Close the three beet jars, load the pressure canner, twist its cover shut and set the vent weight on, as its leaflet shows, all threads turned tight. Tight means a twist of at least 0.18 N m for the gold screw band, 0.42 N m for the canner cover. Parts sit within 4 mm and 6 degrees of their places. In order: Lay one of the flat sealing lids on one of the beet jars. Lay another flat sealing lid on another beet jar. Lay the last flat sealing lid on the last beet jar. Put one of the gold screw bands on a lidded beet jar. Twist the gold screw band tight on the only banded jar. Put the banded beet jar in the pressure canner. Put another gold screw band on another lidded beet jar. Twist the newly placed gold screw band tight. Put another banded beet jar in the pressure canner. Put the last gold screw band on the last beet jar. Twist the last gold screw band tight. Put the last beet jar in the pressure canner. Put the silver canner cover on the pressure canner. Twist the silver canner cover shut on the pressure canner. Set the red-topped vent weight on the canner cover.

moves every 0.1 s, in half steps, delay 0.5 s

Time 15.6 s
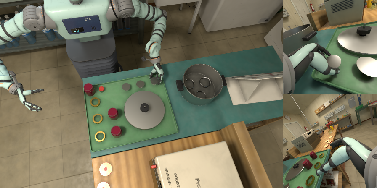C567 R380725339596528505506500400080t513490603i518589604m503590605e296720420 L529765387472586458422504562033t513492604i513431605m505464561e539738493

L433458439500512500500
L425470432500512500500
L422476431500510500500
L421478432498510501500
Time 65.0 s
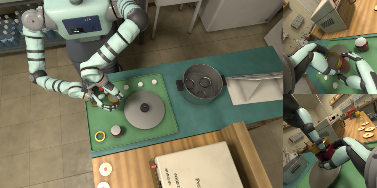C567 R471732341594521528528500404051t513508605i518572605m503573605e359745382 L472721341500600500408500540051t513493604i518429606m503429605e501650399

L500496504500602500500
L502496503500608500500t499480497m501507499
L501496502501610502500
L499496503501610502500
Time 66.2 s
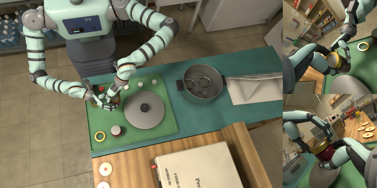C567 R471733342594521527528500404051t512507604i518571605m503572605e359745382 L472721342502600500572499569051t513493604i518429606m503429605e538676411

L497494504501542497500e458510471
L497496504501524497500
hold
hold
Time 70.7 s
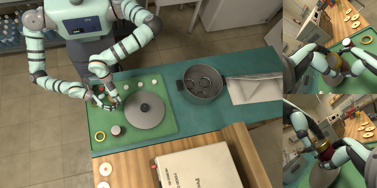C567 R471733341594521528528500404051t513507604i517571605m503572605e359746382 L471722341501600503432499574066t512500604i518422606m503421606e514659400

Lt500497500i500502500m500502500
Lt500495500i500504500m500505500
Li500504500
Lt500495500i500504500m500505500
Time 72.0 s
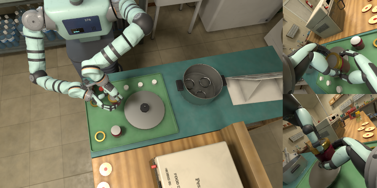C567 R471733341594521528528500404051t513507604i517571605m503572605e359746382 L471721341503600504416500554055t512495604i518427605m503429606e506655398

L499498503501544502500
L502498503502558503500
L502498503502572503500
L500498504502586503500
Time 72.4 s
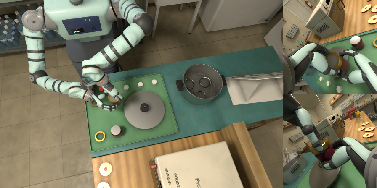C567 R471733341594521528528500404051t513507604i517571605m503572605e359746382 L471721341503600504417500555051t513492604i518428605m503429605e506655398

L500498504502596503500
L500498504501604506500
L500498504501608506500
L499498503503608505500
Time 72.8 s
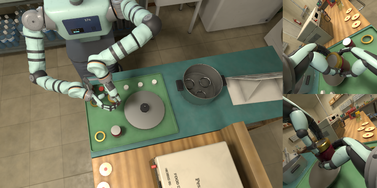C567 R471733341594521528528500404051t513507604i517571605m503572605e359746382 L471721341503600504443498582051t513493605i518429605m503429605e515659400

L501498502503608505500
L498498501501606506500
L498498501501592506500t500474495
L497498502503576505500
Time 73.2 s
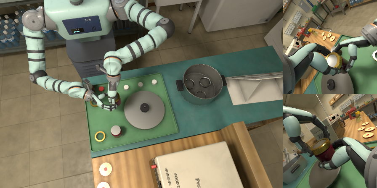C567 R471733342594521527528500404051t512507604i518571605m503572605e359746382 L471722342503600504515496599051t513492605i518429605m503429605e532671407

L497498504502560503500
L497496504501546502500
Rt504537491i499480497m500489498 L496496505501534502500t494475495
L496498505501524502500t491475495
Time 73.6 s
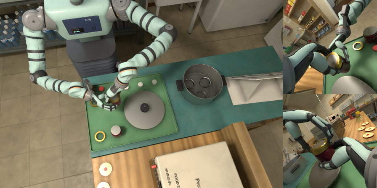C567 R471733341594521527528500404051t512507604i518571605m503571605e359746382 L472722342503600503581496558051t514493605i518429605m503429605e537683409

hold
Lt489475495i501517498m502509499
hold
Lt488475495i502517498
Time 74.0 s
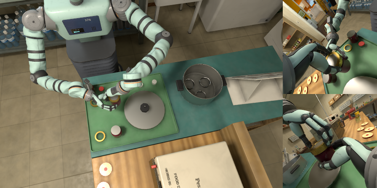C567 R471733341594521526527500404051t513506605i517570605m503570605e360746383 L472722341502600503598498520050t520492604i516428605m502430605e533688404

L499496503500506500500
Rt501537491i501480497 L499498503500512500500
L497498504500518500500t488475495m502510498
L499498503500518500500
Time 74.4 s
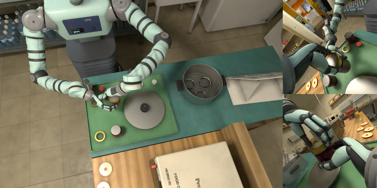C567 R471733341594521526527500404051t514506605i516570605m503570605e360746383 L472722342501600503599498514050t518492604i516429605m502429605e531689403

Rt499536491m502489498 L498498501500516500500i500514499m502511498
hold
Rt497534491i501477497
L499498503
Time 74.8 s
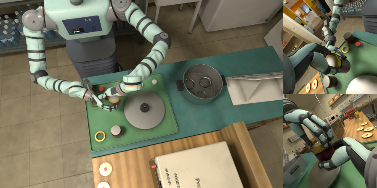C567 R471733341594521526527500404051t515507605i516571605m502570605e360747383 L472722342501600503600498509049t516491604i519430605m502429606e531689402

hold
L499496503500500500500
Rt496533492i502476497m502487498
R499494507 L498498501
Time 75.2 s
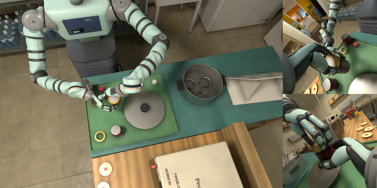C567 R471733341594521526527501404051t516509605i516573605m503572605e360746383 L472722342502600504600498502048t514491604i520432606m503428606e529689401

hold
Lt492479496i498509498m501510498
Lt496491499i499504499m501504499
Lt500501500i500499500m500499500
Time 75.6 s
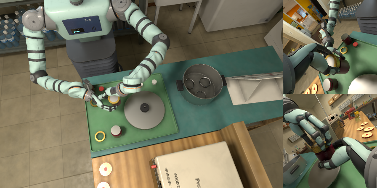C567 R471733341594521526527501404051t515509605i516573605m503572605e360746383 L472722342502600504600498502048t514491604i520433606m503428606e529689401

Lm500499500
Lt498502500i500499500m500498500
Lt498501500i500499500m500498500
Lt498504500i500497500m500496500
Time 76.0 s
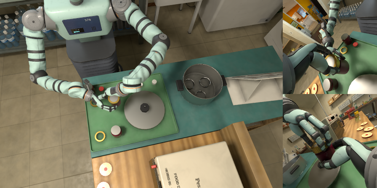C567 R471733341594521526527501404051t514509605i517573605m503573605e360746383 L472722342502600504600498503048t514491604i519432605m503428606e529689401

Rt504533492m500485497 Lt497508500i499492500m500492500
Rt507533492i499478497m499485497 Li498491500m500495500
Lt499504500i498495500m500499500
Rt510534492 Lt500499500i498500500
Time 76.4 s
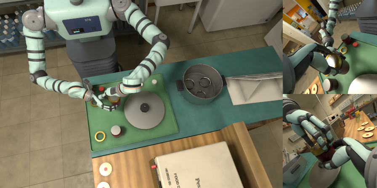C567 R471732341594521527528500404051t509509605i518572605m505573605e359746382 L472722342502600504600498502054t516494605i520428606m503426605e529689401

L499498498503486498500t500498500
L499498494510468497500
L500498491511458496500
Rt507535491 L500498491511456496500
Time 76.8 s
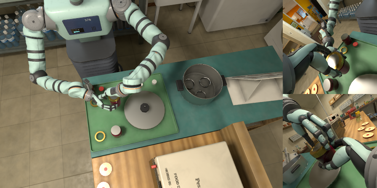C567 R471733342594521528528500404051t506508604i519571605m505573605e359746382 L472722342502600504600498502069t513502605i519420606m503420606e529689401

L500498496505472497500
L498498501502490499500
L499496503500498500500
L499496503
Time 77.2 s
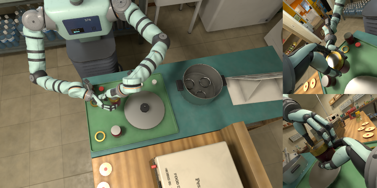C567 R471733341594521528528500404051t510508605i519571605m504572605e359746382 L472722341502600509598496517066t513500605i517421606m503421606e529689401

Lt500499500m500501500
L500496512488500502500t500495500i500503500m500505500
L501494522474500503500
L503494521479500503500t500496500i500503500m500505500
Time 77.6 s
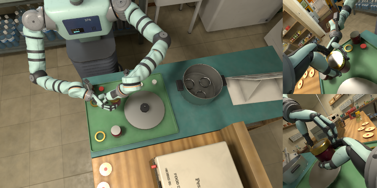C567 R471733342594521528528500404051t512508605i518571605m504572605e359746382 L472722340502599514594494534066t513500605i517421606m503421606e530687402

Lt500496500i500503500m500505500
Rt506535491i498478496 L497498504498502501500t500496500i500503500m500505500
L496498500t500496500i500503500m500499500
Lt500501500i500503500
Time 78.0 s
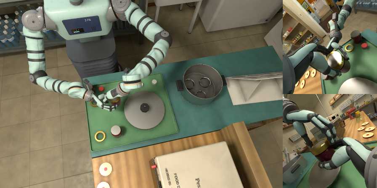C567 R471733341594521528528500404051t512508605i518571605m504572605e359746382 L472722340501600507594497534062t513498605i517423606m503424606e532687403

Li500503500
Lt500493500m500504499
Lt501483499i500509500m500507499
Lt502474496i500515499m500510498
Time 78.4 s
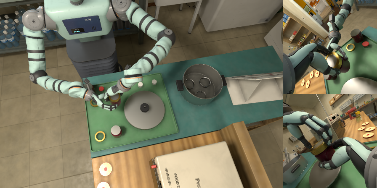C567 R471733342594521528528500404051t512508605i517571605m504572605e359746382 L472722342500600500594500534055t513494605i517426606m503428606e536688407

hold
Lt501475495i500516498m501511498
Rt502536491i501478497m500488498 Li499517498
Rt501531494i501481498m500490499
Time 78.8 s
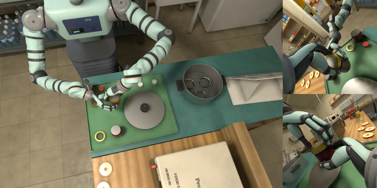C567 R471733342594521528528500404051t515507605i516571605m503571605e359746382 L472722342500600500594500534054t513493605i517427606m503427605e536688407

Rt500513499i500492500m500496500 Lt501475496i499516498
Rt501500500i499500500m501500500
Rt501499500i499501500m500501500
Rt501499500i500502500m500502500
Rt501498500i500502500m500502500
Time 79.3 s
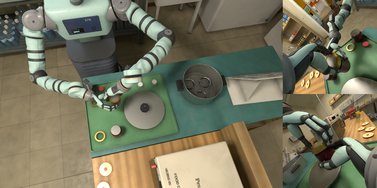C567 R471733341594521528528500404051t514507605i517571605m503571605e359746382 L472722342500600500594500534051t513492604i518429606m504428605e536688407

Rt500496500i500504500m500504500
Rt499492499i501508500m500508500
Rt499495500i501506500m500506500
Rt499498500i501502500m500502500
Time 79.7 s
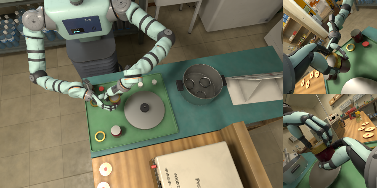C567 R471732342594521528528500404055t514505605i516573605m503573605e359746382 L472722342500600500594500534051t513492605i517429605m504428605e536688407

Ri501498500 L499494503
R483494498t499501500 L514494508499494498500
R464490493t499501500 L536494514499488498500
R439484489 L562494525500480500500
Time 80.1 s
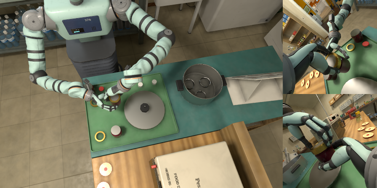C567 R471732342594521528528500404067t514500604i516579606m503579605e359746382 L472722342500600500594500534051t513492605i517429605m504428605e536689407

R416480485 L587494532498472501500
R401482487500502500500 L600496535499468498500
R393484494500504500500 L606494537499468498500e544476583
R390488500500506500500 L606494537499468498500e537476582
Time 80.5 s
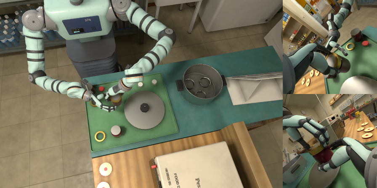C567 R469732341594521528528500404067t513499605i518579605m503579605e358745382 L475722343501600500593500537051t513492605i517429605m504428605e537688408

R387490504499508503500 L606494537501466497500
R388494505499508503500 L606496537501466497500
R389494507499508503500 L607492536499468498500
R389494507499510503500 L607494536499468498500
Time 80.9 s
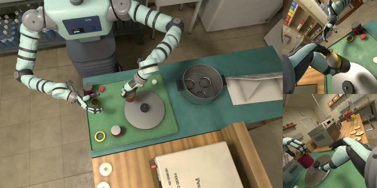C567 R450729337594521526527500404067t513500605i518578605m503579605e342740382 L495722349501600498583500556051t513492605i517429605m504428605e547686423

R389492507499510503500 L606494537501466497500
R389492507499510503500 L606494537501466497500
R391494506499510503500 L607494536501466497500
R395494504499510503500 L607494536501466497500
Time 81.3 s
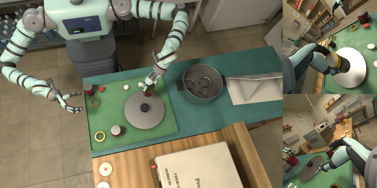C567 R425728337595523520520500402067t513500605i518578605m503579605e320731390 L519722357502600498566500575051t513492605i517429605m504428605e555681442

R400494506501508502500 L606494537501466497500
R420496504500506500500 L606494537500466496500
R445496504498504501500 L607492536500468496500
R469498502 L607494536501468497500
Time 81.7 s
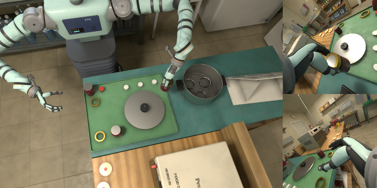C567 R401727338596526512512500401067t513500605i518578605m503579605e302715403 L543721365503600499545500590051t513492605i517429605m504428605e556676457

L607498536501468497500
L606506534501466497500
L605518535500464496500
R497496504 L588530531500464496500
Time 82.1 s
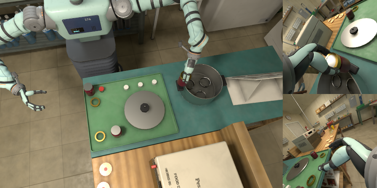C567 R382726339596527506506500400067t513500605i518578605m503579605e296718418 L567721373505600500520499598051t513492605i517429605m504428605e555672466

L569542525501464497500
L547552517501472497500
L529558511501480497500
L515554506501488497500
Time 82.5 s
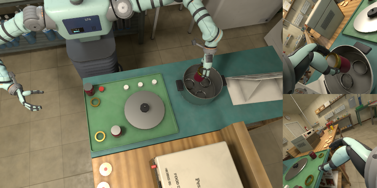C567 R379726338596528506506500400067t513500605i518578605m503579605e296719421 L592722381506600502494499600051t513492605i517429605m504428605e555672467

L501544502
L496524500
R497498502 L497504502
hold
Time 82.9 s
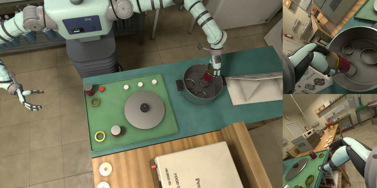C567 R379726339596528506506500400067t513500605i518578605m503579605e295719421 L606733386507600504471498596051t513492605i517429605m504428605e556676465

L497494502
hold
hold
hold
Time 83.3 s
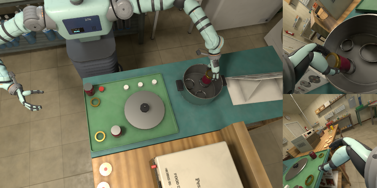C567 R379726339596528506506500400067t513500605i518578605m503579605e296719421 L608742386507600504468498595051t513492605i517429605m504428605e557679464

R497498502 L497492499
hold
hold
hold
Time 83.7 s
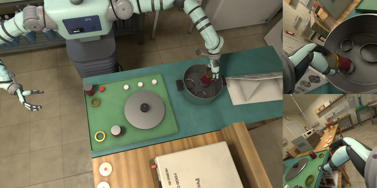C567 R379726339596528506506500400067t513500605i518578605m503579605e296719421 L607742386507600504468498595051t513492605i517429605m504428605e557679464

hold
L498506501t502476496i500513499m500509499
L499520503499500503500t502479497i500511499m500508499
R498498501 L499526503t502481497i500510499e502508487
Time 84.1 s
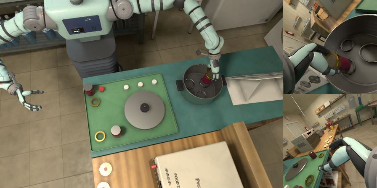C567 R379726339596528506506500400067t513500605i518578605m503579605e296719421 L607742386507600504468498595051t513492605i517429605m504428605e557679464

L499528503501500502500t501483498i499509499m500507499
L498524501t501484498
L497520502t500485499m500506500
L497508502t500486499i500509500
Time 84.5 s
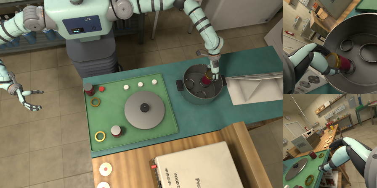C567 R379726339596528506506500400067t513500605i518578605m503579605e296719421 L607743386507600504468498595051t513492605i518429606m504428605e557680464

Li500508500
hold
L499496503t500486499
L499498503t500490500i500506500m500504500
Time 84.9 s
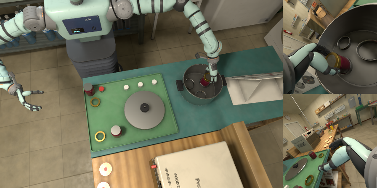C567 R379726338596528506506500400067t513500605i518578605m503579605e296719421 L608750386505600504468497595051t514492604i517428605m503428605e557682461

Lt500497500i500502500m500501500
Lt500501500i500499500m500499500
Lt500501500i500498500m500498500
Lt500502500i500498500m500498500
Lt500502500i500498500m500497500
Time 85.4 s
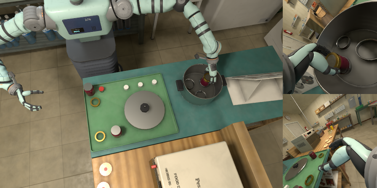C567 R379726338596528506506500400067t513500605i518578605m503579605e296719421 L608751386505600504468498595052t514493605i518428605m503428606e557683461

Lt500506500i500495500m500495500
hold
Lt499504500
hold
L498492501i500499500
L498476501
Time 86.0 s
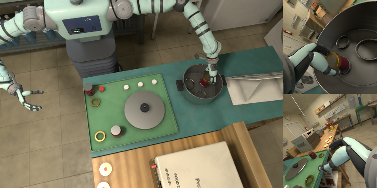C567 R379726338596528506506500400067t513500605i518578605m503579605e296719421 L608751386505600504468498595058t514496605i518426605m503425606e557683461

L492454498
L467436486498504501500
L441430473498506501500
L419446458498508501500
L403468449499508503500
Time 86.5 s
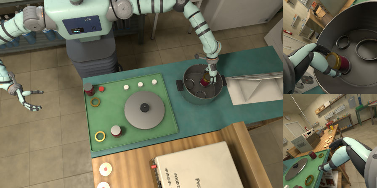C567 R379726338596528506506500400067t513500605i518578605m503579605e296719421 L607751386505600504468498595067t513501605i518421605m503421606e557683461

L397486448501506502500
L397498448500506500500
L397504448499506503500
L397502448497506504500
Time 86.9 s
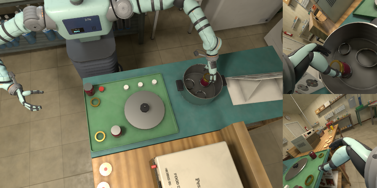C567 R379726339596528506506500400067t513500605i518578605m503579605e296719421 L601739382505600504470498595067t513501605i518421606m503421606e556677464

L397504448498506501500
L397504448498506501500
L397504448499506503500e496520440
L397504448499506503500e492520433
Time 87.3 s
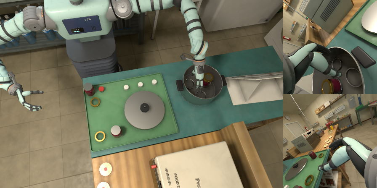C567 R379726338596528506506500400067t513500605i518578605m503579605e296719421 L579736371505600503475498597067t513501605i518421606m503421606e556677462

L395504449499506503500e489524431
L397504448498506501500e483526425
L397504448498508501500e476524421
L397504448498508501500
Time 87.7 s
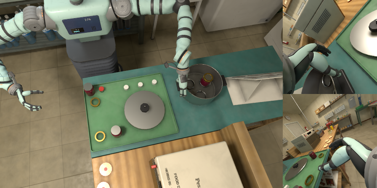C567 R379726338596528506506500400067t513500605i518578605m503579605e296719421 L556737358504600502479499598067t513501605i518421606m503421606e557681453

L398504449498506501500
L398504449499506503500
L397502448498506501500
L397504448498506501500
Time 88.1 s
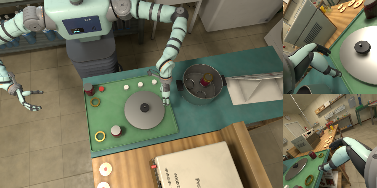C567 R379726338596528506506500400067t513500605i518578605m503579605e295719421 L533739346503600502484499599067t513501605i518421606m503421606e554686438

L398504449498506501500
L398504449498506501500
L400504448497506502500
L400504448497506502500
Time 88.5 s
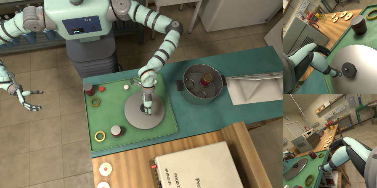C567 R379726338596528506506500400067t513500605i518578605m503579605e295719421 L511740334502600502489499599067t513501605i518421606m503421606e546691420

L400506448498506501500e407508445
L401512450498506501500e399510451
L406524452497506502500e398520461
L416536457497506502500
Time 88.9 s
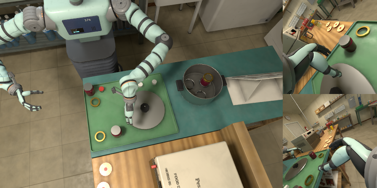C567 R379726338596528506506500400067t513500605i518578605m503579605e295719421 L488742321502600502493499600067t513501605i518421606m503421606e532694403

L438548468497506502500
L463554479497506502500
L483552491
L497542499
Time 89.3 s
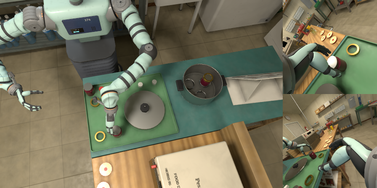C567 R379726338596528506506500400067t513500605i518578605m503579605e295719421 L465744309501600502498499600067t513501605i518421606m503421606e511697390

L504522503
L504504503
hold
hold
